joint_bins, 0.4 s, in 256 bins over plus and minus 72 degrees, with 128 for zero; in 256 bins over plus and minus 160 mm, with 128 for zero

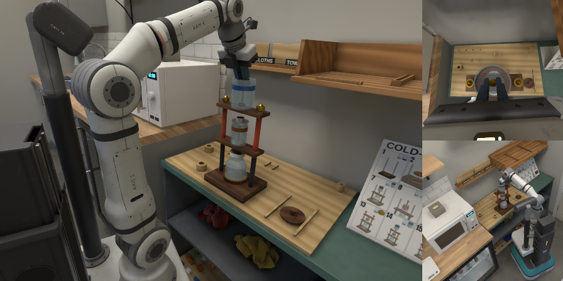R joints -20 -11 80 0 81 0, 439 141 408, 46 18 -87, 34 -94 -1, 15. Torso joints 247. Base. Camera -2 -472 520, 43 81 -40, 89 -46 4

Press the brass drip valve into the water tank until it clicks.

127 127 127 127 128 129 69 128 128 128 128
